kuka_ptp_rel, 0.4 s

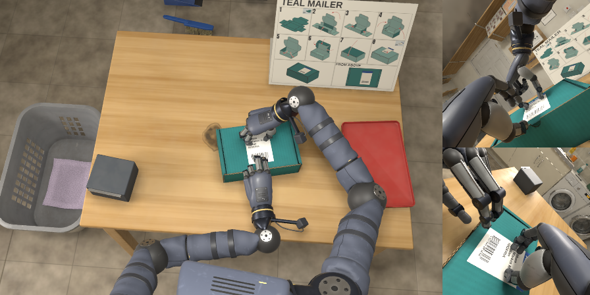R joints 57 35 -49 72 92 -82 -65, 583 -187 830, 0 1 -100, 1 100 1, 34, tips 15 22 124, 23 71 125, 6 71 125, -10 40 66, -22 39 59. L joints 38 -7 -88 90 -48 -91 83, 483 -172 849, 76 -3 -65, -65 3 -76, 33, tips 15 -23 124, 24 -71 125, 6 -71 125, -10 -40 66, -21 -39 60. Torso joints 626. Base. Camera 26 3 2124, 39 -5 -92, -15 -99 -1

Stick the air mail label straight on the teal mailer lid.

R: PTP_REL {A1 3.23, A2 -3.63, A3 -0.38, A4 -8.33, A5 -0.27, A6 -1.25, A7 -3.83}
R: GRIP(33.9)
R: SET_thumb({thumb_x -1.3, thumb_y 0.3, thumb_z 0.2})
L: PTP_REL {A1 4.51, A2 18.82, A3 6.83, A4 21.96, A5 18.62, A6 6.56, A7 -8.59}
L: GRIP(63.3)
L: SET_thumb({thumb_x -0.1, thumb_y 6.6, thumb_z 0.0})
L: SET_index({index_x 0.0, index_y -6.8, index_z 1.0})
L: SET_middle({middle_x 0.0, middle_y -6.7, middle_z 0.8})
